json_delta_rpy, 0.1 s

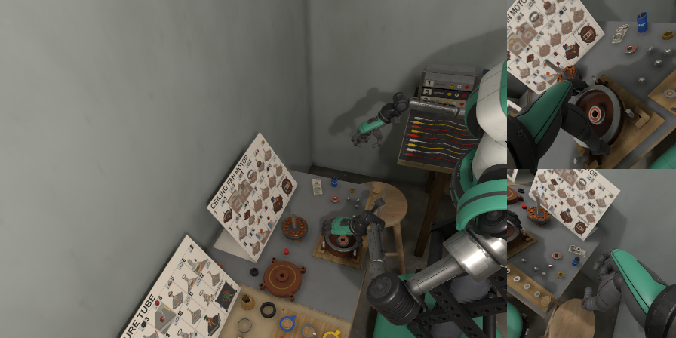R 397 -322 188, -3 17 -99, 99 17 -1, 24, tips 16 20 107, 16 74 107, 6 44 74, -10 40 66, -22 39 59. L 403 13 41, 0 -5 -100, -97 26 -2, 96, tips 15 22 118, 21 -115 119, 4 -115 121, -12 -111 119, -28 -106 100. Base. Camera 238 836 1235, 37 -62 -70, -91 -39 -13

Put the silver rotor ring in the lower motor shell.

{"left": {"position": {"x": 0.2, "y": -0.1, "z": 1.9}, "rotation": {"roll": 0.0, "pitch": -0.3, "yaw": 0.0}}}
